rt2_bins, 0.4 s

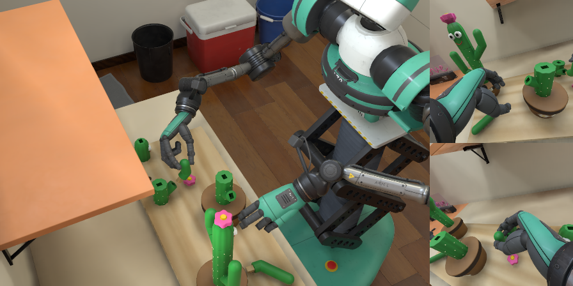R 574 -24 133, -1 83 -55, 100 1 0, 20, tips 16 31 125, 21 67 127, 3 65 125, -9 40 66, -21 39 60. L 500 220 152, 31 -33 -89, -94 -23 -24, 44, tips 16 -17 125, 24 -76 125, 6 -77 125, -10 -40 66, -21 -39 59. Base. Camera 883 805 1152, -30 -61 -73, -90 43 0

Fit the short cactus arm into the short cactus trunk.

0 129 129 127 127 121 124 241 128 128 128 128 128 128 128 128 128 128 128 128 128 128 128 128 128 128 128 128 128 135 128 128 128 128 128 128 128 128 128 128 128 128 128 128 128 128 128 128
